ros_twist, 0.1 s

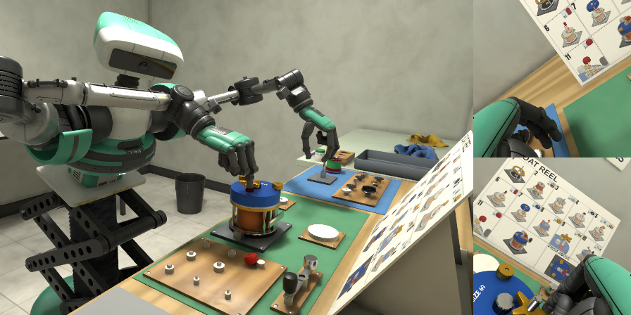R 593 -82 127, 33 9 -94, 94 -2 33, 0, tips 21 44 80, 16 53 126, 6 44 75, -10 40 66, -23 39 60. L 637 235 132, 0 0 -100, -100 -9 0, 29, tips 15 -24 124, 24 -69 125, 6 -69 125, -10 -40 66, -22 -40 59. Base. Camera 923 -683 356, -49 83 -25, 85 52 5

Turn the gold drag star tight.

right_twist: {linear: {x: -0.038, y: 0.002, z: 0.002}, angular: {x: 0.00, y: 0.00, z: 0.00}}
right_gripper: {position: 0.000}
right_thumb: {thumb_x: 0.000, thumb_y: 0.000, thumb_z: 0.000}
right_index: {index_x: 0.000, index_y: 0.000, index_z: 0.000}
right_middle: {middle_x: 0.000, middle_y: 0.000, middle_z: 0.000}
right_ring: {ring_x: 0.000, ring_y: 0.000, ring_z: 0.000}
right_little: {little_x: 0.000, little_y: 0.000, little_z: 0.000}
left_twist: {linear: {x: 0.000, y: 0.000, z: 0.000}, angular: {x: 0.00, y: 0.00, z: 0.00}}
left_gripper: {position: 0.029}
left_thumb: {thumb_x: 0.000, thumb_y: 0.000, thumb_z: 0.000}
left_index: {index_x: 0.000, index_y: 0.000, index_z: 0.000}
left_middle: {middle_x: 0.000, middle_y: 0.000, middle_z: 0.000}
left_ring: {ring_x: 0.000, ring_y: 0.000, ring_z: 0.000}
left_little: {little_x: 0.000, little_y: 0.000, little_z: 0.000}
cmd_vel: {linear: {x: 0.000, y: 0.000}, angular: {z: 0.00}}
